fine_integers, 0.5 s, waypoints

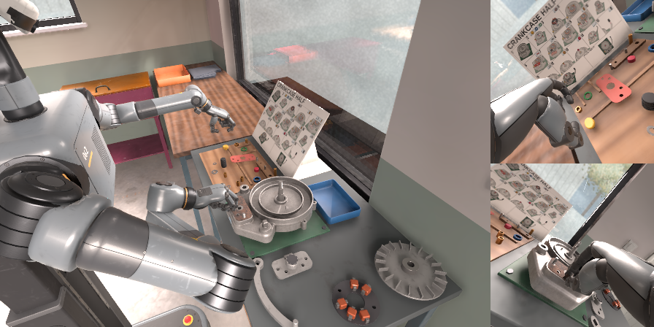R 408 31 105, 45 -1 -89, 89 -2 45, 0, tips 17 41 123, 24 54 125, 6 54 124, -13 40 62. L 533 518 106, -1 0 -100, -99 12 1, 22, tips 17 -20 108, 26 -73 109, 6 -44 75, -13 -40 67. Base. Camera 286 -575 702, 24 78 -58, 93 -35 -8
40812,3121,10512,19857,19363,4580,0,1684,4092,12279,2407,5364,12474,560,5417,12429,-1321,4032,6223,53337,51784,10628,20739,-23499,-40,2183,1739,-1993,10786,2632,-7258,10894,560,-4393,7503,-1309,-4012,6683,0,0,0

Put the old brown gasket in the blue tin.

40677,3125,11095,19786,19370,4418,0,1883,5374,11793,2317,4489,12121,560,4669,12072,-1324,4082,5787,53298,51781,10658,20740,-23501,-34,2236,1728,-1986,10786,2621,-7234,10904,560,-4397,7473,-1308,-4046,6704,3,0,-3
